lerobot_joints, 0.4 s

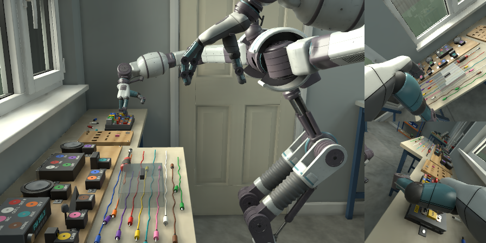R joints 116 59 -98 76 129 -68 -82, 761 -388 44, -1 2 -100, 4 100 2, 0, tips 116 60 78, 27 76 136, 9 54 93. L joints 102 131 -53 128 112 -63 3, 361 581 370, 0 0 -100, -100 0 0, 119, tips 22 14 152, 30 -130 154, 6 -130 154. Torso joints 387. Base. Camera 444 1503 487, 0 -97 -25, -100 0 0
{"right_j1.pos": 115.7, "right_j2.pos": 58.8, "right_j3.pos": -98.0, "right_j4.pos": 76.1, "right_j5.pos": 129.4, "right_j6.pos": -68.5, "right_j7.pos": -82.4, "right_grip.pos": 0, "right_thumb_x.pos": 115.6, "right_thumb_y.pos": 59.9, "right_thumb_z.pos": 78.3, "right_index_x.pos": 26.6, "right_index_y.pos": 76.0, "right_index_z.pos": 135.7, "right_middle_x.pos": 8.9, "right_middle_y.pos": 54.4, "right_middle_z.pos": 92.7, "left_j1.pos": 102.0, "left_j2.pos": 130.9, "left_j3.pos": -53.0, "left_j4.pos": 127.6, "left_j5.pos": 112.1, "left_j6.pos": -62.8, "left_j7.pos": 2.8, "left_grip.pos": 100, "left_thumb_x.pos": 21.5, "left_thumb_y.pos": 13.6, "left_thumb_z.pos": 151.9, "left_index_x.pos": 29.9, "left_index_y.pos": -129.7, "left_index_z.pos": 153.6, "left_middle_x.pos": 5.8, "left_middle_y.pos": -130.2, "left_middle_z.pos": 154.5, "t1.pos": 387.4, "forward.pos": 0.0, "left.pos": 0.0, "turn_left.pos": 0.0}

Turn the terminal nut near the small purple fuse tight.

{"right_j1.pos": 116.0, "right_j2.pos": 46.4, "right_j3.pos": -98.8, "right_j4.pos": 62.4, "right_j5.pos": 125.4, "right_j6.pos": -97.9, "right_j7.pos": -120.9, "right_grip.pos": 0, "right_thumb_x.pos": 115.6, "right_thumb_y.pos": 60.0, "right_thumb_z.pos": 78.3, "right_index_x.pos": 26.8, "right_index_y.pos": 76.1, "right_index_z.pos": 135.3, "right_middle_x.pos": 8.9, "right_middle_y.pos": 54.4, "right_middle_z.pos": 92.8, "left_j1.pos": 102.0, "left_j2.pos": 130.8, "left_j3.pos": -53.1, "left_j4.pos": 127.6, "left_j5.pos": 112.0, "left_j6.pos": -62.7, "left_j7.pos": 2.8, "left_grip.pos": 100, "left_thumb_x.pos": 21.5, "left_thumb_y.pos": 13.6, "left_thumb_z.pos": 151.9, "left_index_x.pos": 29.9, "left_index_y.pos": -129.7, "left_index_z.pos": 153.6, "left_middle_x.pos": 5.8, "left_middle_y.pos": -130.2, "left_middle_z.pos": 154.5, "t1.pos": 388.2, "forward.pos": -0.1, "left.pos": 0.2, "turn_left.pos": 0.0}
